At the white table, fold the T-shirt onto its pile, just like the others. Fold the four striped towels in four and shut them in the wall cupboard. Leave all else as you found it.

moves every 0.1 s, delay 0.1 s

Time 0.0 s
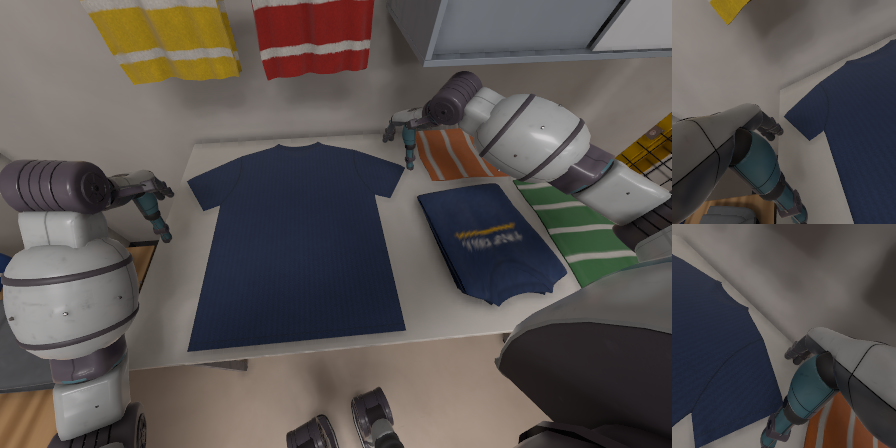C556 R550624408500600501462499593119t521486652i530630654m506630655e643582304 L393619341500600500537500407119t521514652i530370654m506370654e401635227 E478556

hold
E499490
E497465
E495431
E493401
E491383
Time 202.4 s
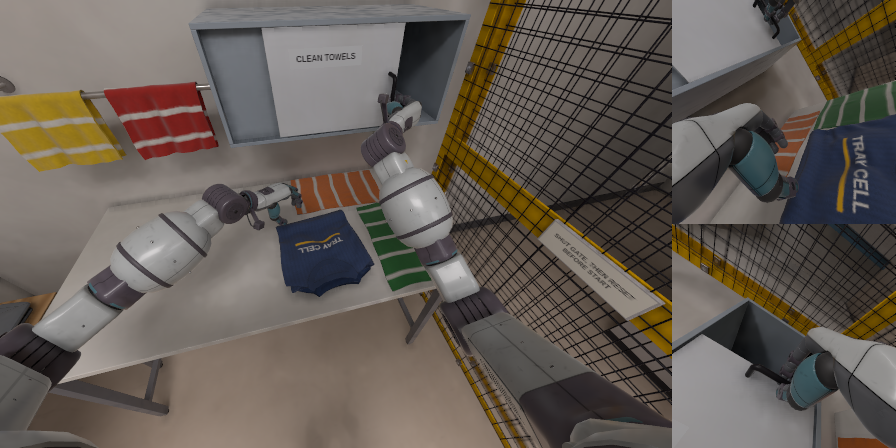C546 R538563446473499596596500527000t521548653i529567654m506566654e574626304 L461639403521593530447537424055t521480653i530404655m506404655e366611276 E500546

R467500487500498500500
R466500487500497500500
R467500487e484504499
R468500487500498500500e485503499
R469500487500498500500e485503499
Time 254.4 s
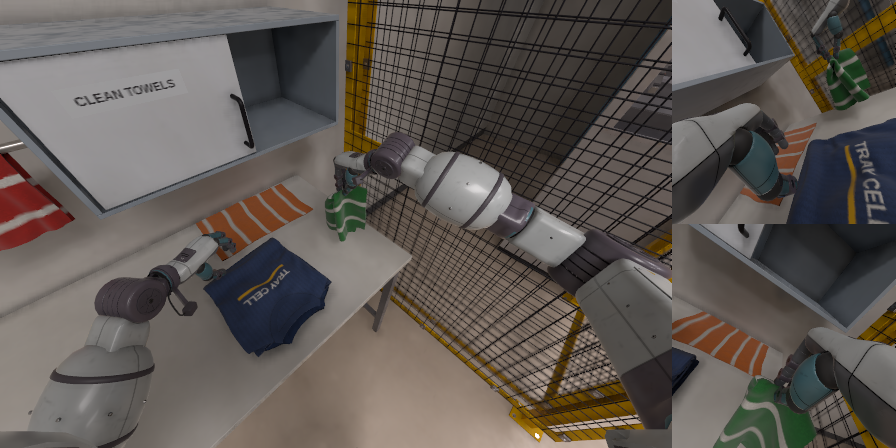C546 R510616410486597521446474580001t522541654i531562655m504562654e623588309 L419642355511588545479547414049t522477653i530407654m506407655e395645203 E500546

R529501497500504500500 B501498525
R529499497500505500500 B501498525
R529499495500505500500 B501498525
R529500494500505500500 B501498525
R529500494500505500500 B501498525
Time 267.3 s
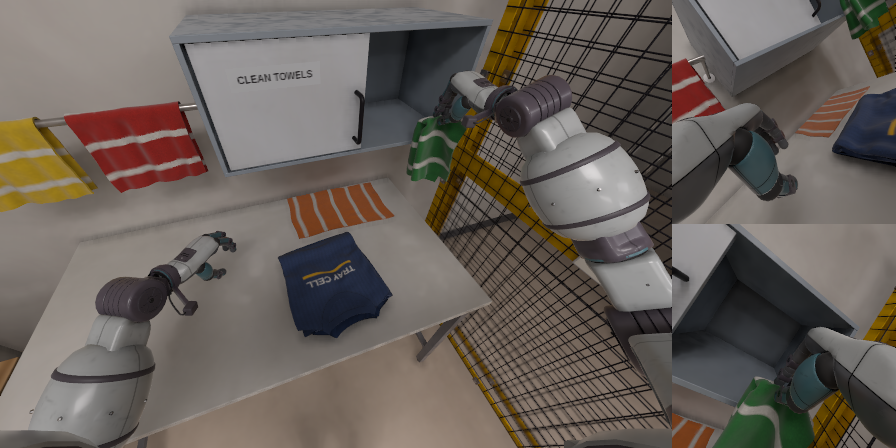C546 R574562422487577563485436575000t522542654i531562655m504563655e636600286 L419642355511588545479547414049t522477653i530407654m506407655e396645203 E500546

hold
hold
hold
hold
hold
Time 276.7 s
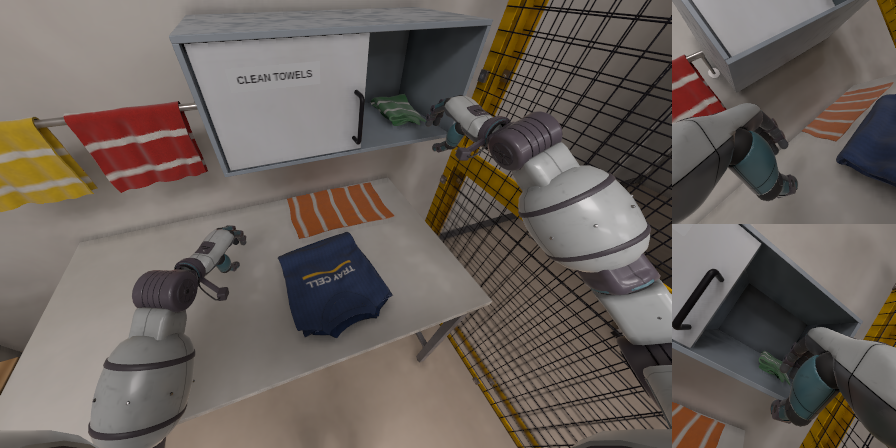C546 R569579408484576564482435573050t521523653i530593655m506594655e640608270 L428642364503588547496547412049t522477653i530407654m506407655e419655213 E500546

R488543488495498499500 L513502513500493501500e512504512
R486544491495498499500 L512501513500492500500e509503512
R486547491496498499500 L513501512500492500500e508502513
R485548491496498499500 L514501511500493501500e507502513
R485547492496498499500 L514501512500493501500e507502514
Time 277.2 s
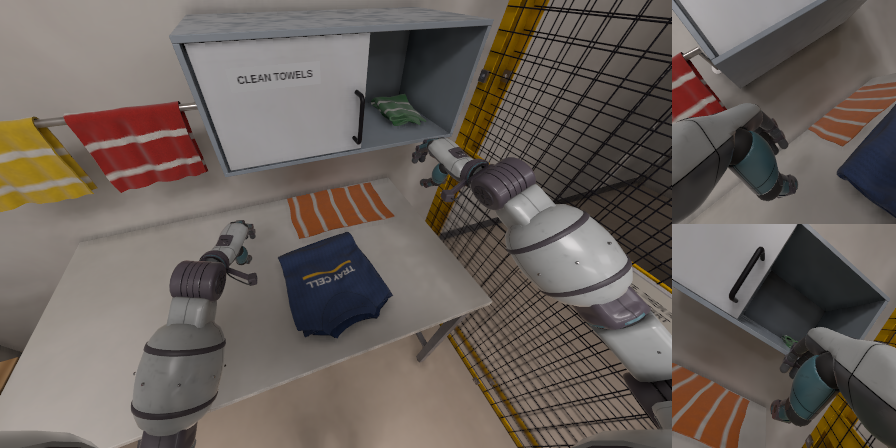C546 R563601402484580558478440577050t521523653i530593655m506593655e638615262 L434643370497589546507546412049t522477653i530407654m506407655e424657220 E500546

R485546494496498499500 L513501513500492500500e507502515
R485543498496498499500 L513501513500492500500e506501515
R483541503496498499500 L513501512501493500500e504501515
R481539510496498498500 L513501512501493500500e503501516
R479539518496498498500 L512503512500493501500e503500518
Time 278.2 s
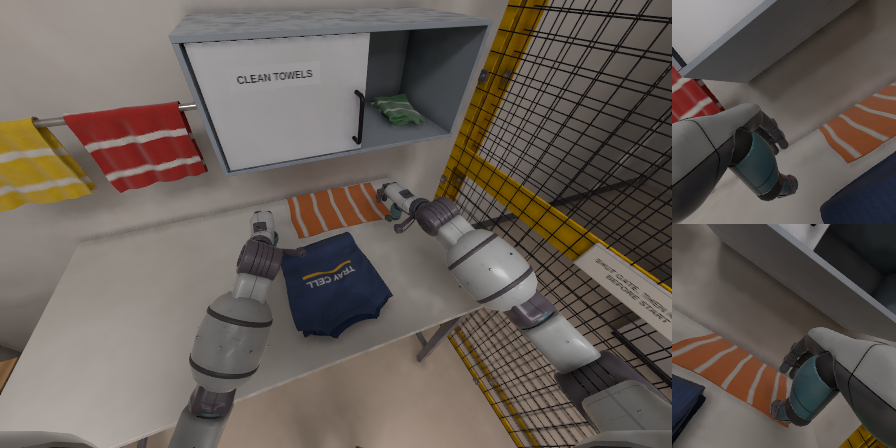C546 R543643414484588545470453583050t521523653i530593655m506594655e619626273 L447644382484588544529547417049t522477653i530407654m506407655e427657237 E500546

R498503503 Le497499503
hold
hold
hold
B504498499
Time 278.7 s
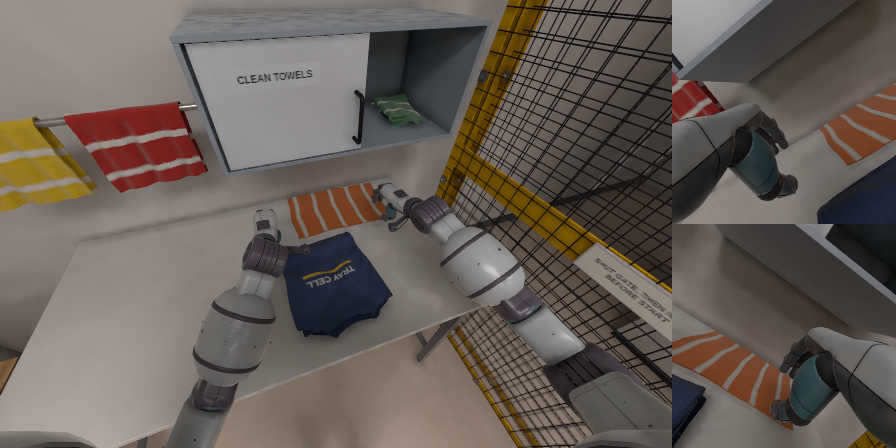C546 R542644415484588544470453583050t521523653i530593655m506594655e618627274 L447644383484588544530547417049t522477653i530407654m506407655e426657238 E500546

B515493496
B529486492
B541480488
B545477487
R502504504 B541479489
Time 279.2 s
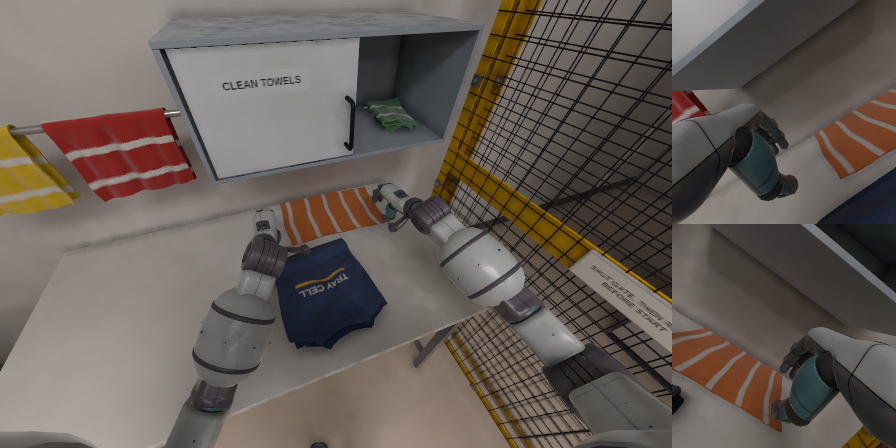C546 R542644416484588545470453583050t521523653i530593655m506594655e620627276 L448644383484588544530547417049t522477653i530407654m506407655e428657241 E500546

B530485492
B514493496
hold
hold
hold
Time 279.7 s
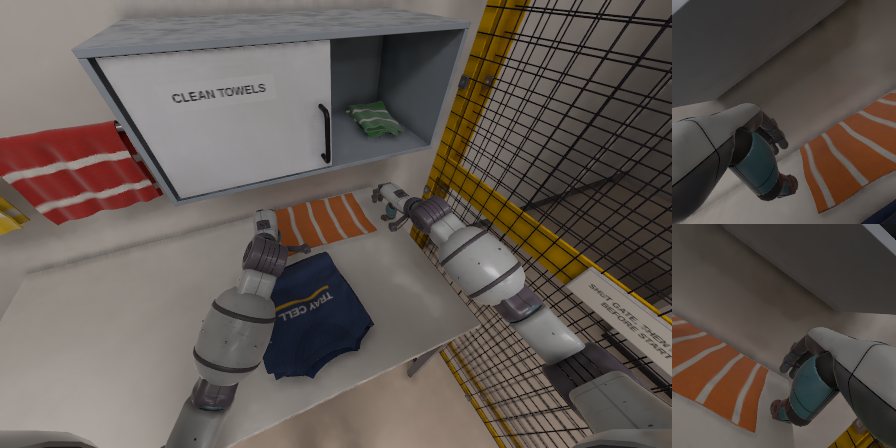C546 R542644415484588544470453583050t521523653i530593655m506593655e618627274 L447644383484588544530547417049t522477653i530407654m506407655e426657238 E500546

hold
hold
hold
hold
hold
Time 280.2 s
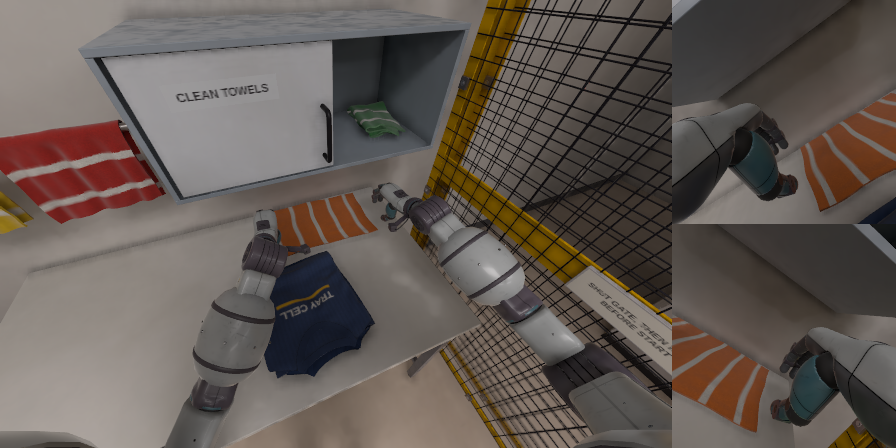C546 R542644415484588544470453583050t521523653i530593655m506594655e618627273 L447644383484588544530547417049t522477653i530407654m506407655e426657238 E500546

hold
R499503505499500500500t500499500i500501500m500501500 L499503506499500500500e494498506
R496507511497500499500 L497507512497500499500t500502500i500498500m500498500e489496514
R492512519495500498500i500501500 L493512521495500498500e491495522
R489518525493499497500 L491517528493500497500e496495527
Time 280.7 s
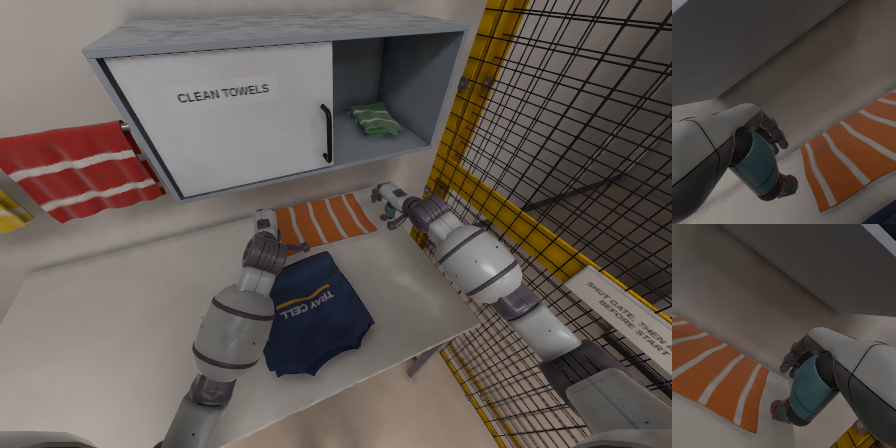C546 R541646419485590542470455584052t521522653i530594655m506594655e615626279 L446646386485590542530544416051t522478653i530406654m506406655e423655244 E500546

R488520530492499497500 L490520531492499497500e499494530
R488521531492500497500 L490521532492499497500e497492531
R487522530492500497500 L490522531492500497500e490489532
R487521530492500497500 L489521530492500496500e491489531
R487521530492500496500 L488521529492500496500e496489530
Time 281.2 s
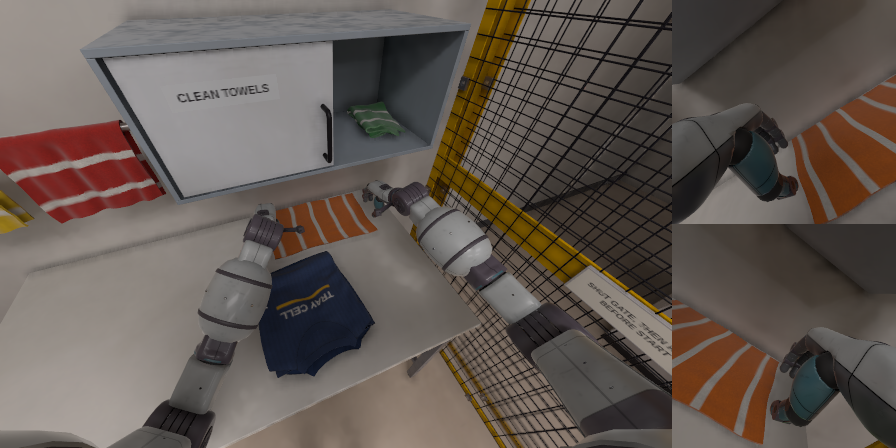C546 R534659436490596526467472590052t521522653i530594655m506594655e602621298 L441659404490596526533528410053t522478653i530405654m506405655e421650261 E500546

R487523530491500496500 L489522529491500496500
R488523531491500496500 L489523528491500496500
R488523531491500496500 L490523527491500496500
R488523529491500496500 L490523525492500496500
R488520526492500497500 L491521523493500497500
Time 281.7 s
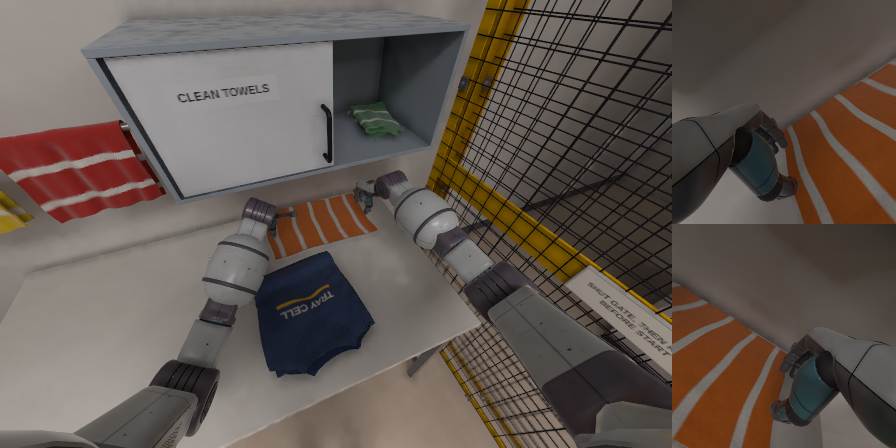C546 R527672451496600508465491593052t521522653i530594655m506594655e580610317 L436672418497600509535509407053t522478653i530405654m506405655e422644278 E500546

R492515519495501497500 L493516517494500498500
R495510512497501498500 L496510510496500498500
L499504504
R500500501500500499500
hold
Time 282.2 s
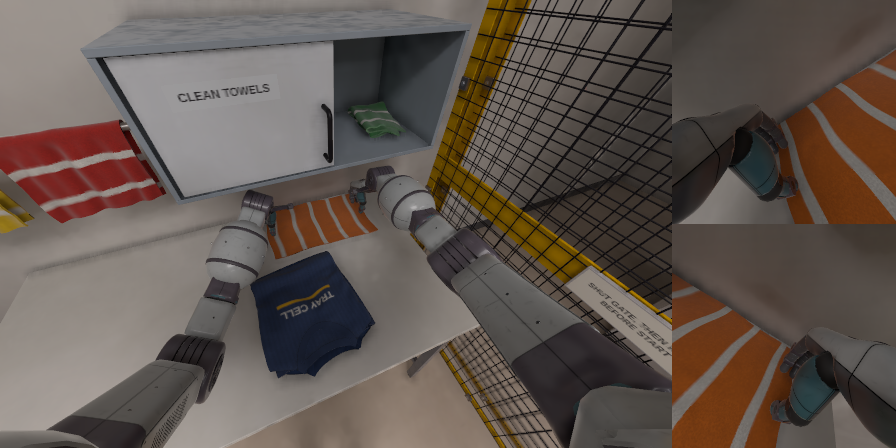C546 R525677457499600502465498594052t521522653i530594655m506594655e568603325 L434677423499600502535502406053t522478653i530405654m506405655e423640284 E500546

hold
R500502501 L499502500
R499504501 L500504501
R499506500 L500507501
R500508500 L501509501
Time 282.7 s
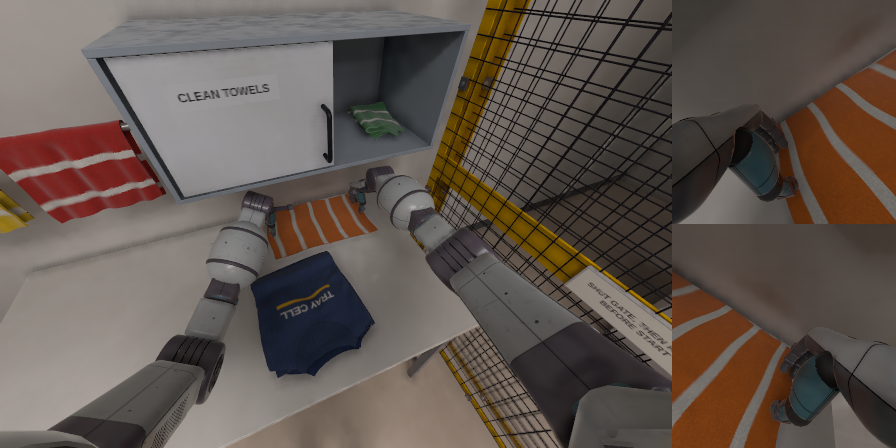C546 R524678457499600502465498594052t521522653i530594655m506594655e567603325 L434678423499600502535502406053t522478653i530405654m506405655e423640284 E500546

R500510500 L501510500
R499509500 L500510501
R499507500 L500508501
R499505500 L500505501
R500505500t500499501
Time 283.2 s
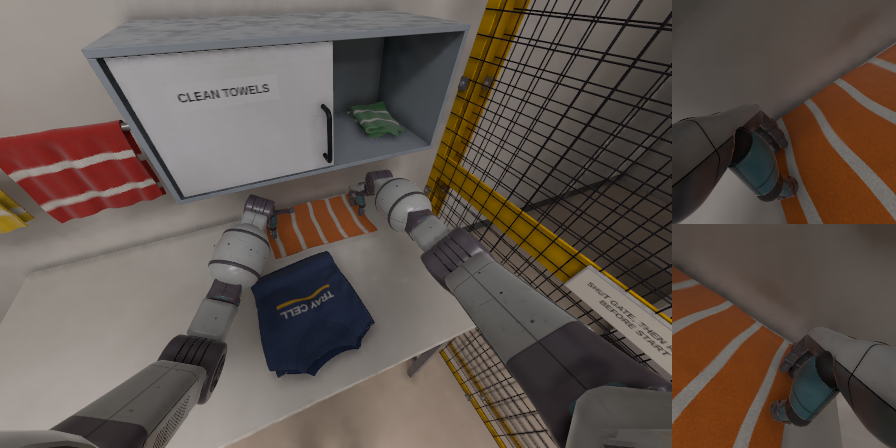C546 R524682458499600502465498594052t521522653i530594654m506594655e564602326 L434682424499600502535502406053t521479653i530405654m506405655e424640285 E500546

Rt501499501m500501500 L500505500
Ri500501500
hold
Rt501501500i500499500m500499500 Lt500498500i500501500m500502500
Rt501505500i500495500m500495500 Lt500495500i500504500m500505500
Lm500505500
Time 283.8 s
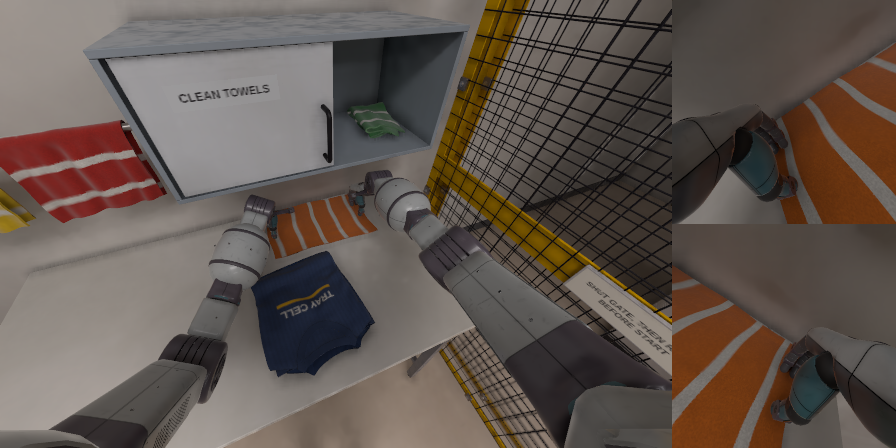C546 R524682458499600502465498594050t520523653i530593654m506593654e564602327 L434682424500600502535502406050t521478653i530406654m506407655e424640285 E500546

Ri500495500m500495500 Li500504500m500505500
Rt501505500i500495500m500495500 Lt500495500i500504500m500505500
Ri500495500m500495500 Li500504500m500505500
Rt501505500i500495500m500495500 Lt500495500i500504500m500505500
Rt501505500i500495500m500495500 Lt501495500i500504500m500505500
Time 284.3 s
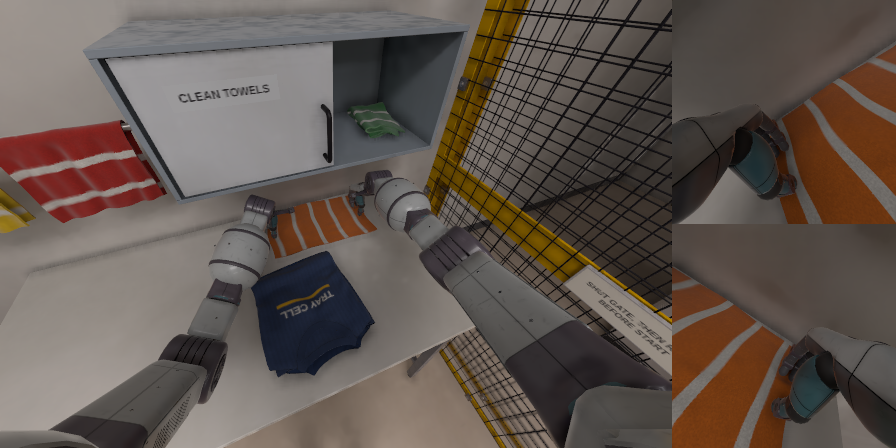C546 R524681458499600502465498594039t521526653i530585655m506585654e564602327 L434682424500600502535502406041t521475653i530412654m506415655e424641285 E500546

Rt501506500i500495500m500495500 Lt501494500i500504500m500505500
Rt501506500i500495500m500495500 Li500504500m500505500
Rt500506500i500495500m500495500 Lt500494500i500504500m500505500
Rt500507500i500495500m500495500 Lt500494500i500504500m500505500
Rt500507499i500495500m500495500 Lt500493500i500504500m500505500
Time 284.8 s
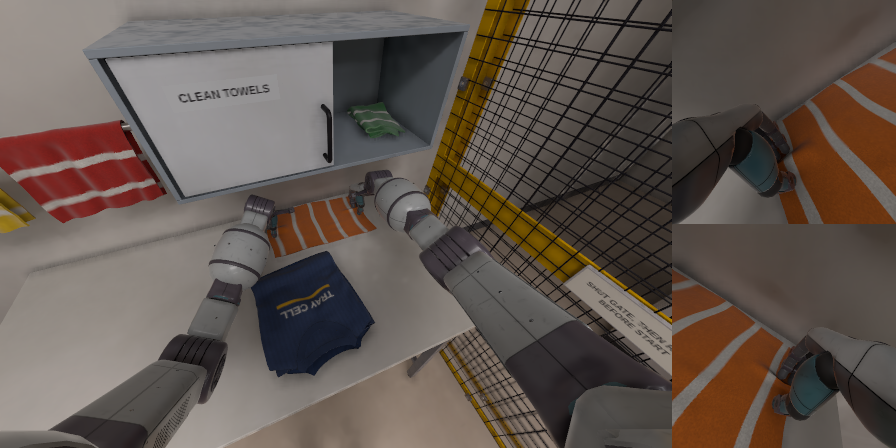C546 R524681458499600502465498594024t521533654i530577655m506576654e564602327 L434682424500600502535502406027t521469654i530419654m506423655e424640285 E500546

Rt500507499i500495500m500495500 Lt500493500i500504501m500505500
Rt501507500i500494500m500495500 Lt500493499i500504500m500505500
Ri500494500m500495500 Lt500493500i500505500m500505500
Rt500505500i500494500m500495500 Lt500493500i500506500m500506500
Rt500507500i500493500m500495500 Lt500494500i500505500m500506500
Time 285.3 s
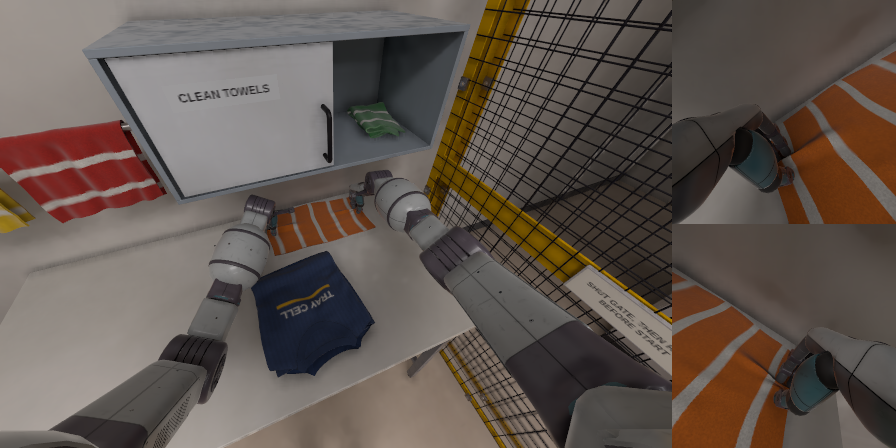C546 R524681458499600502465498594010t521539654i530570655m506570655e564602326 L434682424500600502535502406013t521461654i530426655m506430655e424641285 E500546

Rt500507500i500493500m500495500 Lt500493500i500506500m500506500
Rt500507499i500492499m500495500 Lt500493500i500506500m500506500
Rt500503499m500494500 Lt500492499i500506499m500506499
Rt500506498m500499499 Lt500497499i500507500m500505499
Rt501518495i499488496m500496497 Li500507500m500502499
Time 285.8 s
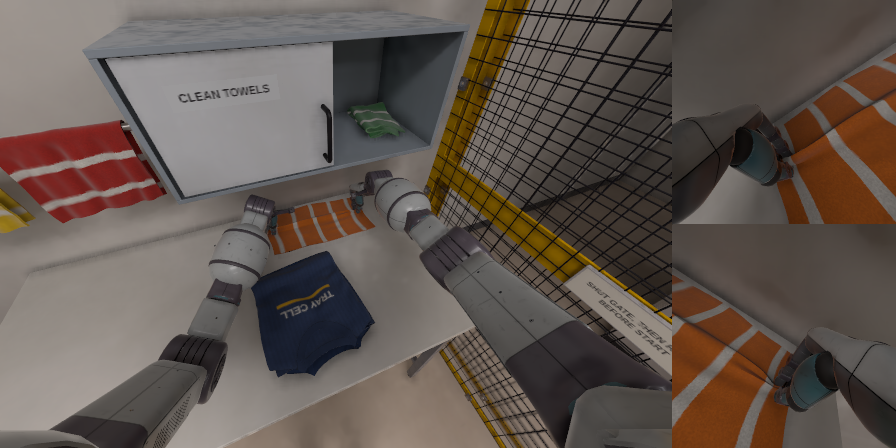C546 R524681458499600502465497594003t521541654i530564655m506564655e564602326 L434682424499600503535503406003t521458655i530432656m506436656e424641285 E500546

Rt503530489i499481492m501493495 Lt501494499i500507499m500502499
Rt504538485i498476489m501490495 Lt502481495i499510496m501506497
Lt503470489i499517492m501510495
Ri493480490 Lt505461484i499524489m501514493
Rt505535485i496477489m500491495
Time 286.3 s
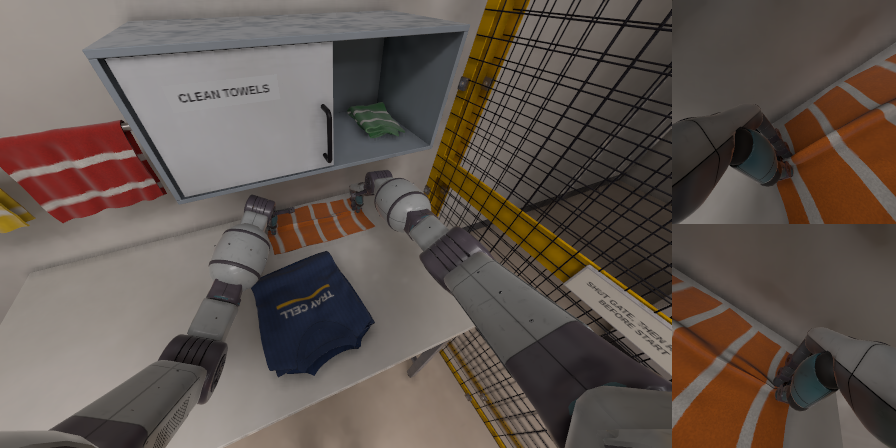C546 R524681458499600502465497594000t520545654i532562655m506563654e564603326 L434682424499600503535503406000t521456654i530434655m506437655e424641285 E500546

Rt505535485 Li499524489
hold
hold
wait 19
R502501500501500500500 L499501499500500501500
R502497500502500501500 L499496499501500501500
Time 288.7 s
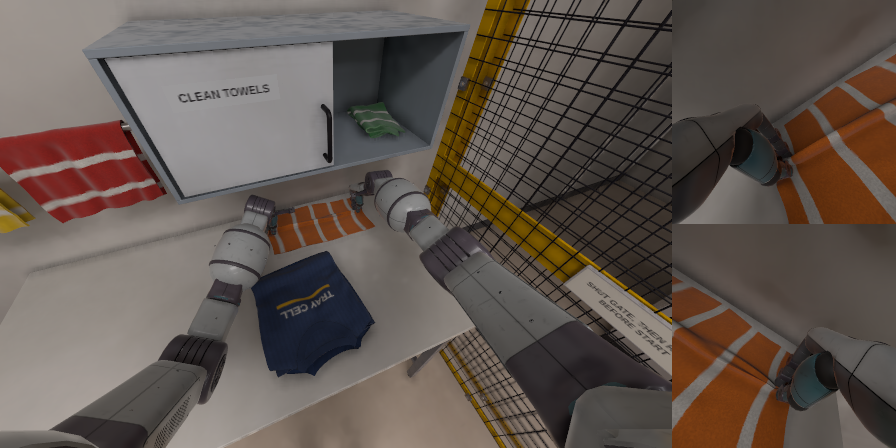C546 R524681458499600503465497594000t519545654i530563655m505563653e565603326 L434682424499600503535503406000t521456654i530434656m505437655e424641285 E500546

R502489499503500501500 L499488499503500501500
R502480499505500501500 L499479498505500502500
R503477498507501502500t506535485 L500476497507500503500
R504480496507502503500 L501479497508501503500
R506483494509502504500 L502483498509502503500e491505488
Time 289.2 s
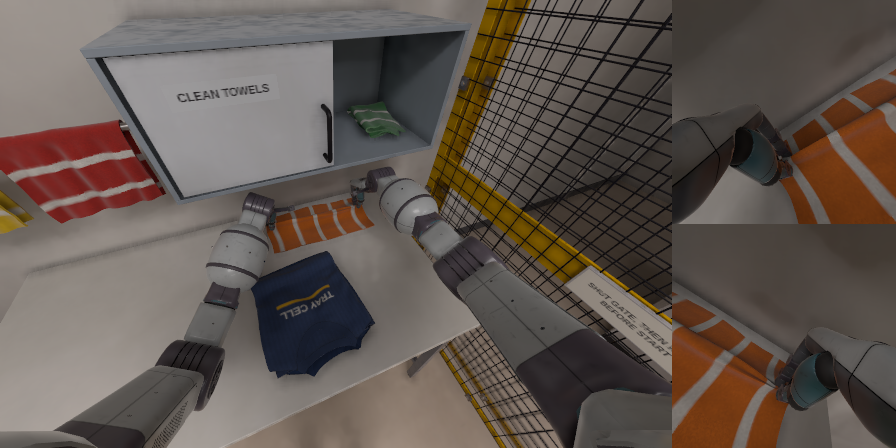C546 R524671457496599513466487593000t519545653i530563655m505563653e575609320 L434671423495599513534514407000t521455654i530434656m505437655e422643280 E500546

R506484493511503504500 L502484500510503504500e491504488
R507486490511503504500 L503485502510504504500
R508484490511503504500e523517477 L503484503511504503500
R510486488510504503500 L503486502511504503500
R509489487510505503500 L504488503510505503500
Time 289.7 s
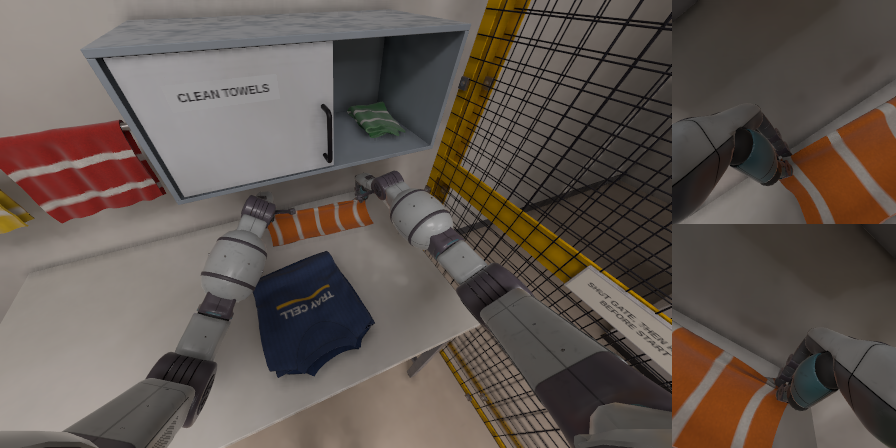C546 R528661453491594532473467590000t519546653i530563655m505563654e588618308 L436662425491594533526534410000t521455654i530433656m504437656e419645274 E500546

R509488487509507502500 L505487506509507502500
R509488486508509501500 L505488507508509501500
R510488484508510501500 L506489509507510501500
R512489481507510501500 L508489511507510500500
R513489480507510500500m502490495 L509489513507510500500
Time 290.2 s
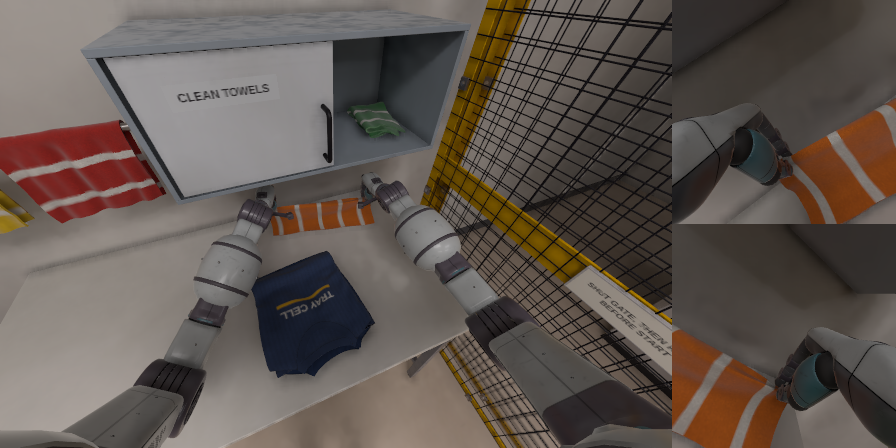C546 R533655446493589546487454588000t519546653i530563655m505564654e588631293 L439655429494589546513546412000t521455654i530433656m504437656e413643273 E500546

R514490479507510500500 L511490514507510500500
R515492478507510500500 L511491515507510500500
R515492479507509500500 L510491515507509500500
R511494484506507500500 L508494512505507500500
R508497489504505500500 L506498508503504500500
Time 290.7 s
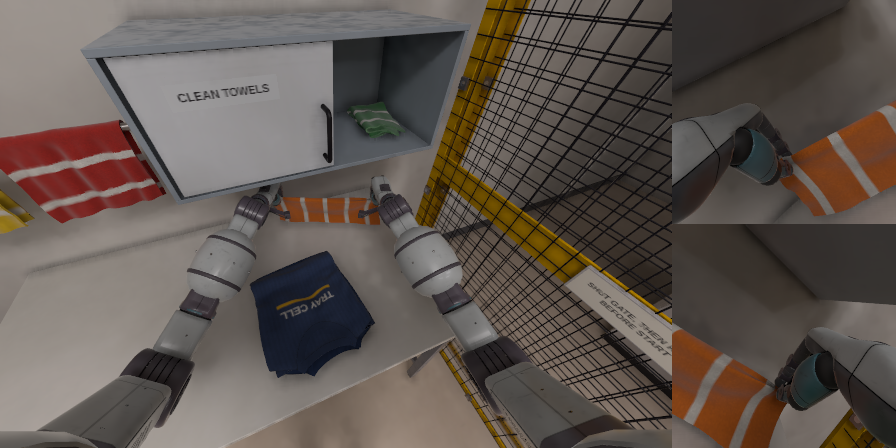C546 R542648435501582558503442582000t519546653i530563655m506564654e584642278 L445649438502582557497557418000t522454654i530433656m504437656e407639278 E500546

L503499505502502500500
R502501498
hold
hold
hold
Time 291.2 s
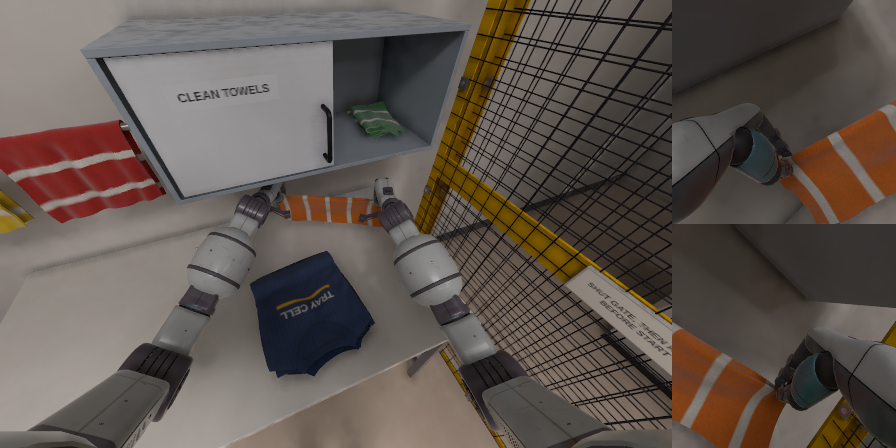C546 R543648433503581559504441581000t519546653i530563655m506564654e583643276 L446648439503581559496559419000t522454654i530433656m504437656e407639278 E500546

hold
hold
hold
hold
hold
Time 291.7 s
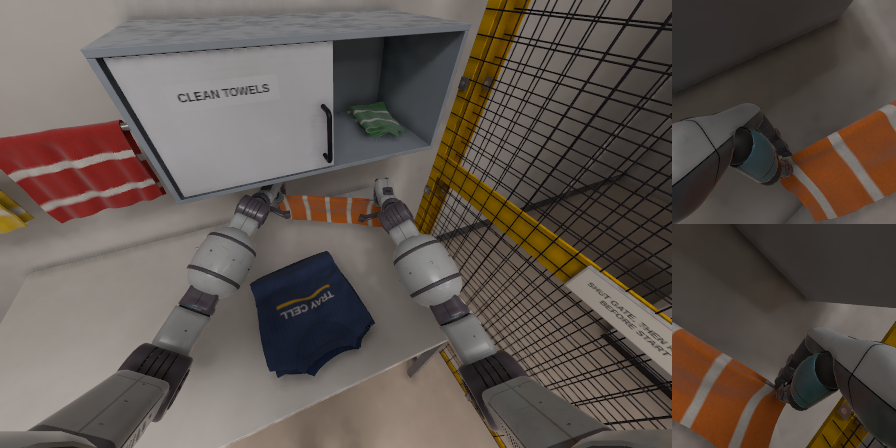C546 R543648433503581559504441581000t519546653i530563655m506564654e583643276 L446648439503581559496559419000t522454654i530433656m504437656e407639278 E500546

hold
hold
hold
hold
R500500500
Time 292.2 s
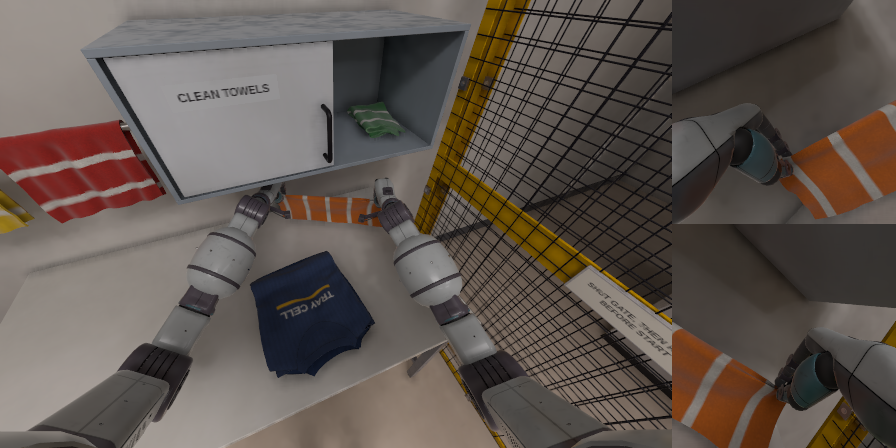C546 R543648433503581559504441581000t519546653i530563655m506564654e583643276 L446648439503581559496559419000t522454654i530433656m504437656e407639278 E500546

hold
hold
hold
hold
hold
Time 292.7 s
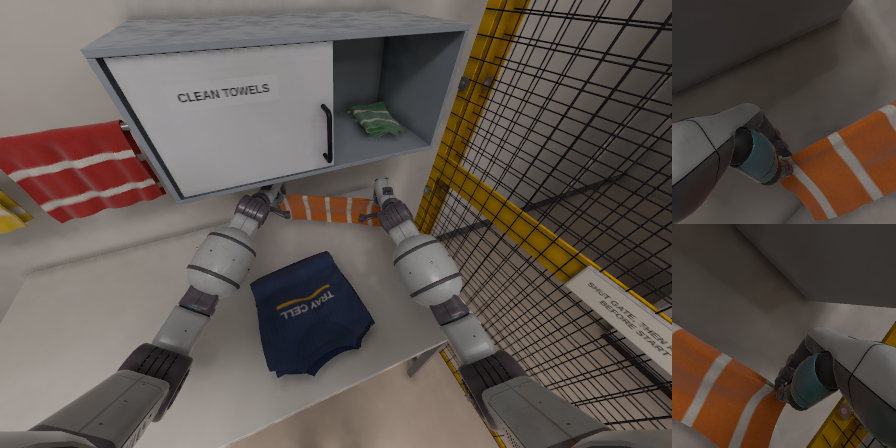C546 R543648434503581559504441581000t519546653i530563655m506564654e583643276 L446648439503581559496559419000t522454654i530433656m504437656e407639278 E500546

hold
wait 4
R500503498 L500502498
R500506497 L499505496
R499510494499500500500e502503494 L499510493499500500500
R499512491e502503492 L499513491
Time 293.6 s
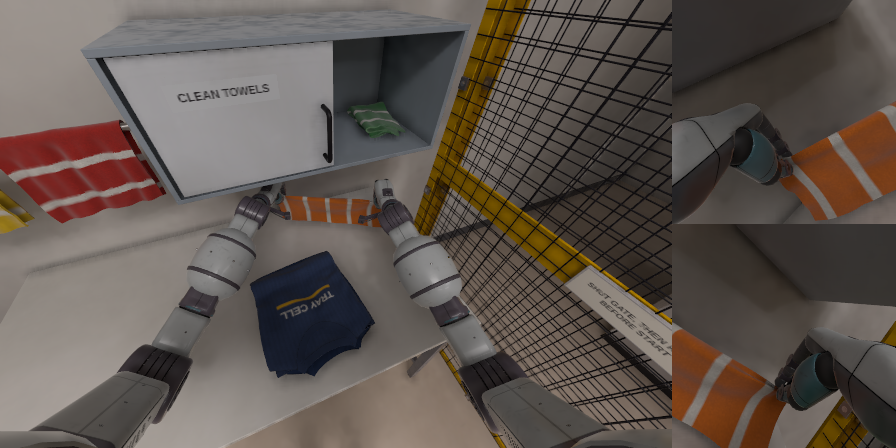C546 R542650433503581559504441581000t519546653i530563655m506564654e583644274 L446650438503581558496559419000t522454654i530433656m504437656e407640276 E500546

R500515489e501505489 L500515489
R500515488499500500500 L500515489499500500500
R500516487 L499517488
R499514488499500500500 L499515488499500500500
R499516487 L499516487
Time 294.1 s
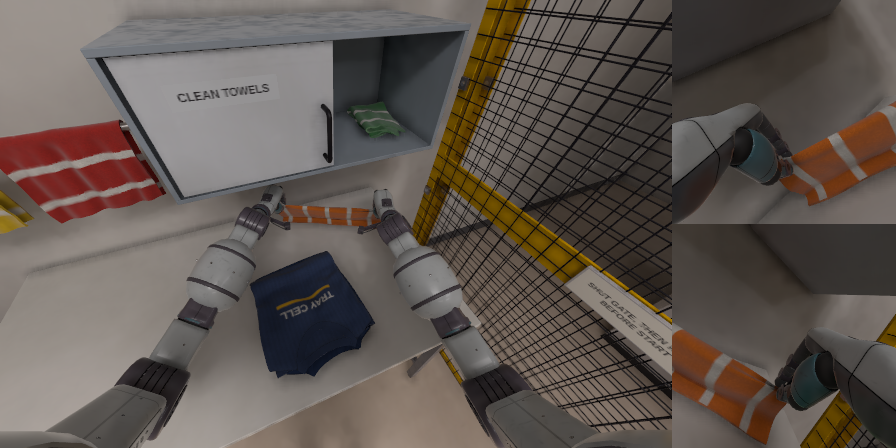C546 R542658426503582557504443582000t519546653i530563655m506564654e583647268 L446658432503582557496557418000t522454654i530433656m504437656e407643270 E500546

R499515488499501500500 L499514488499500500500
R500515487498501500500 L499515487
R499515487 L498514487498500500500
R500514486499500500500 L499515486
R499514486498500500500 L499514486499500500500
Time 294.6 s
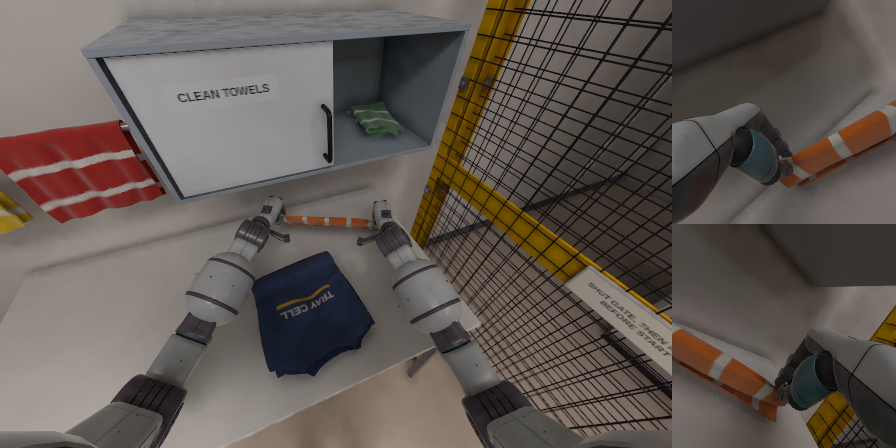C546 R542666419503583555505445583000t519546653i530563655m506564654e582650261 L445666425503584555496555417000t522454654i530433656m504437656e406645263 E500546

R499514486498500500500 L500514486498500500500
R499514486498500500500 L499513486497500501500e495501490
R500514486498500500500 L499513486e494501490
R500512485497500500500 L499513485498500500500e496502488
R499512484 L499513484497500500500
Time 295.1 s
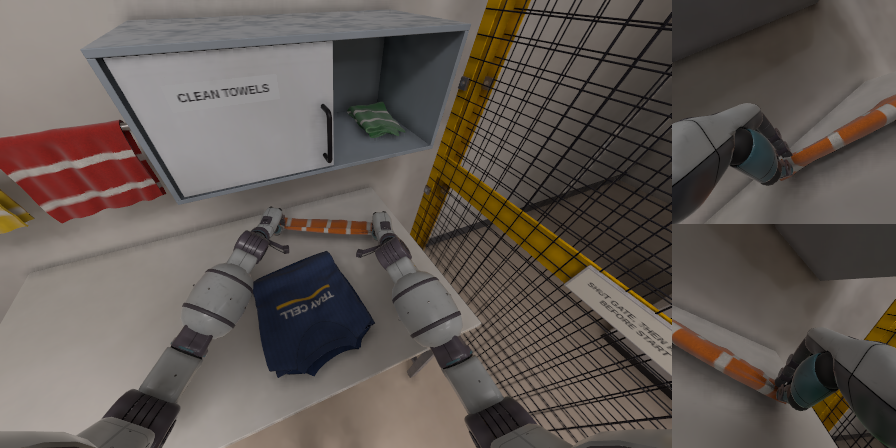C546 R541674411503585552505448585000t519546653i530563655m506564654e583652254 L445674417503585552495552415000t522454654i530433656m504437656e405647256 E500546

R499508484498500500500 L499508484
R499508483e506502486 L499507483499500500500
R499507483 L499507483
R499504487 L499504488
R500502492 L499502492
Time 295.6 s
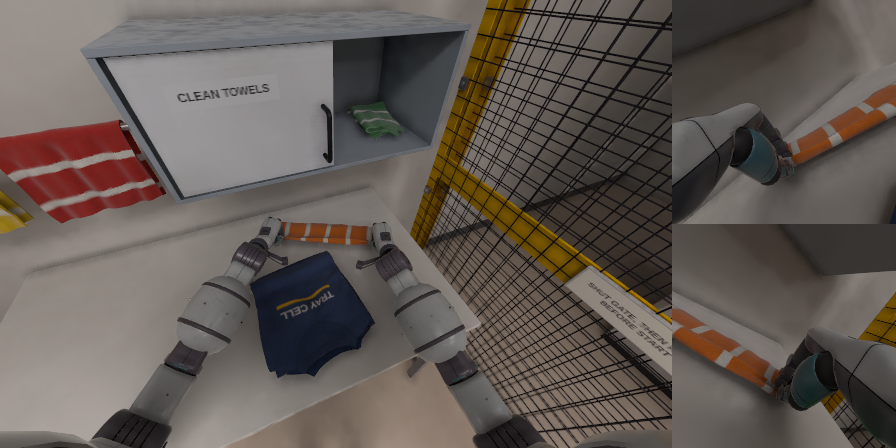C546 R541678402503587550505450587000t519546653i530563655m506564654e584653247 L444678408503587550495550414000t522454654i530433656m504437656e404648249 E500546

R500501497
hold
hold
hold
Rt506534486
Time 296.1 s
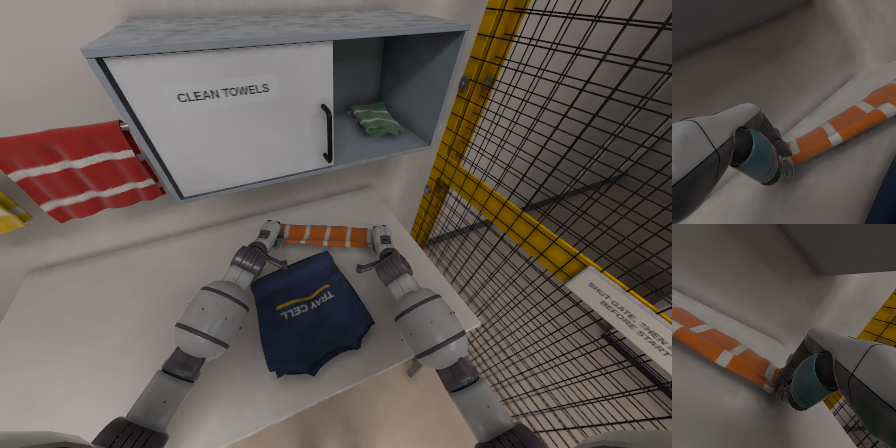C546 R541678401503587550505450587000t519546653i530563655m506564654e584653246 L444678406503587550495550414000t522454654i530433656m504437656e403648248 E500546

Rt505522491i499487494m500498497 L500500499t502476490i499514493m502504495
R501500499t503500498i500509500m499513500 Lt501500497i500492499m501488498
Rt502483500i500523500m499520501 Lt500517500i500482500m501478500
Rt503480501i500522500m500516500 Lt500521501i501481500m501482500
Rt501482501i500519499m500513500 Lt499518501i500485499m500485500
Rt500494500i500507499 Lt499506500i500495499m500494500
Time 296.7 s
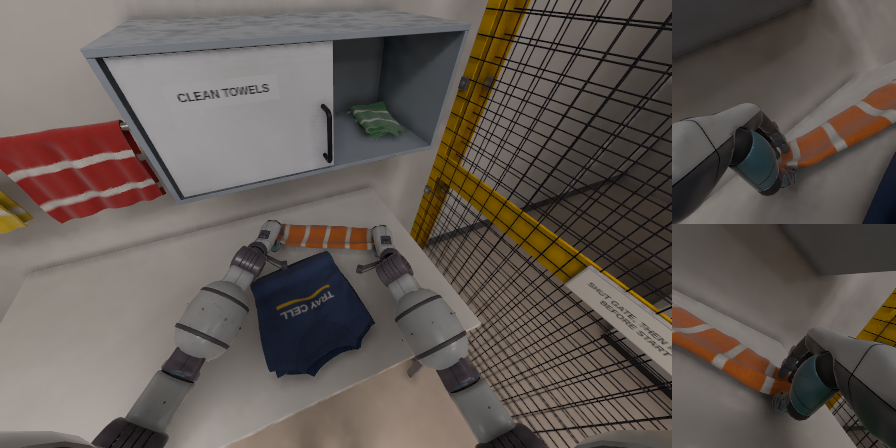C546 R541678401503587550505450587036t521529653i530587655m506585654e584653246 L444678406503587550495550414038t522472653i530412655m506414654e403648248 E500546

R499500500t500498500i500501500m500504500 Lt500501500
Lt500499500
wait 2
R500500499 L500500499
R500500498 L500500497
R500500497t500499500 L500499497
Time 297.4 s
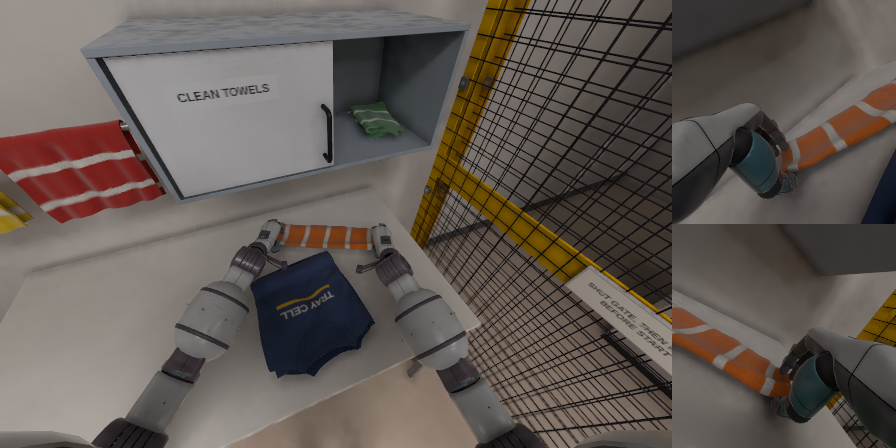C546 R541678400503587550505450587040t521528653i530588655m506589654e584653245 L444678405503587550495550414040t521472653i530411654m506412655e403649247 E500546

R500500497 L499499497
R500500497 L499499497
R500500497 L500500497
R500499497 L500500497
R500499497 L500500497
